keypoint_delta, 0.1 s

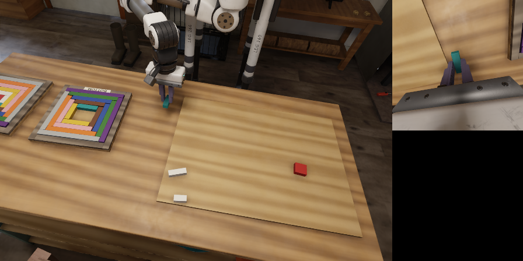R -65 560 567, 0 100 -3, -98 1 21, 16. Base. Camera 641, 5 79 61, 100 -6 0

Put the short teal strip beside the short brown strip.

R444498493491500497505500493
